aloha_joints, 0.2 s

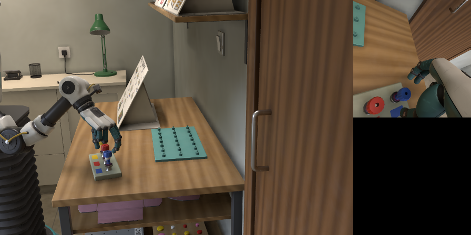R joints 46 21 94 4 -99 23, 592 -405 103, 0 0 -100, 87 -50 0, 55, tips 12 13 124, 25 82 125, 6 83 125, -10 41 60, -22 40 54. Torso joints 238. Base. Camera 802 -1654 594, 2 95 -30, 100 -3 -3
[0.807, 0.369, 1.645, 0.062, -1.735, 0.405, 0.57, 0.012, 0.013, 0.124, 0.025, 0.082, 0.125, 0.006, 0.083, 0.125, -0.010, 0.041, 0.060, -0.022, 0.040, 0.054, 0.238, 0.000, 0.000, 0.000]

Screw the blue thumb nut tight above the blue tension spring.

[0.823, 0.413, 1.725, 0.178, -1.804, 0.332, 0.63, 0.015, 0.010, 0.124, 0.023, 0.084, 0.125, 0.006, 0.085, 0.126, -0.010, 0.039, 0.064, -0.021, 0.040, 0.058, 0.238, 0.000, 0.000, 0.000]
